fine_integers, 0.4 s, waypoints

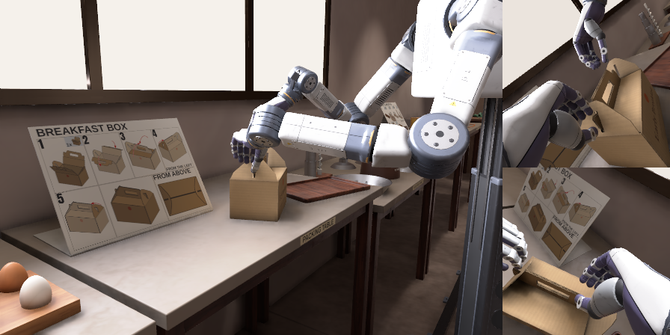R 560 -26 1003, 4 32 -94, 100 -6 3, 20, tips 15 29 124, 21 64 125, 4 64 125, -12 64 122, -27 67 109. L 575 131 957, 19 -48 -86, -31 80 -51, 20, tips 15 -29 125, 21 -64 125, 4 -64 125, -12 -65 122, -27 -67 109. Base. Camera 457 1116 1138, 12 -97 -19, -99 -12 0
56046,-2583,100289,-21108,-19996,-3804,1974,1486,2928,12403,2069,6378,12519,402,6426,12520,-1234,6429,12162,-2709,6721,10935,57459,13080,95747,-5466,28867,-7992,1983,1500,-2943,12468,2089,-6409,12520,391,-6443,12539,-1237,-6507,12151,-2728,-6659,10913,0,0,0

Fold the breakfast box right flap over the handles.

55076,-12183,99776,-19740,-18933,-6446,2018,1491,2908,12315,2066,6372,12520,404,6438,12522,-1233,6447,12168,-2720,6737,10937,57456,13082,95729,-5467,28869,-7977,2024,1513,-2951,12469,2101,-6416,12506,379,-6433,12540,-1229,-6538,12194,-2725,-6695,10906,-4,-7,1
